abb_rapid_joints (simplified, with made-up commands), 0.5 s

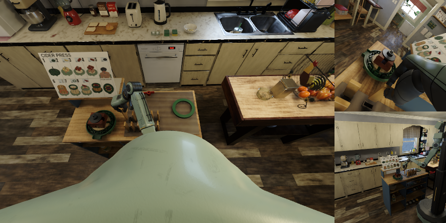R joints -23 20 91 36 -92 -59, 529 329 988, 0 5 -100, 1 100 5, 0, tips 19 44 148, 22 68 150, 8 53 84, -13 49 75. Torso joints 780. Base. Camera 97 1 1743, 50 1 -87, 3 -100 0
MoveAbsJ [-22.8,19.8,91.1,35.8,-92.0,-59.1], v10, fine, tool0;
g_MoveTo 0.0;
Set_thumb [19.5,43.5,148.2];
Set_index [22.3,67.5,150.1];
Set_middle [8.0,52.6,84.3];
Set_ring [-13.2,48.6,74.8];
Set_torso [779.8];
Set_base [0.0,0.0,0.0];

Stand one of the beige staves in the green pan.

MoveAbsJ [-32.5,26.7,92.3,32.0,-93.0,-46.0], v300, fine, tool0;
Set_thumb [21.2,53.6,145.2];
Set_index [23.5,58.3,147.0];
Set_middle [8.0,52.6,77.1];
Set_ring [-13.2,49.7,70.4];
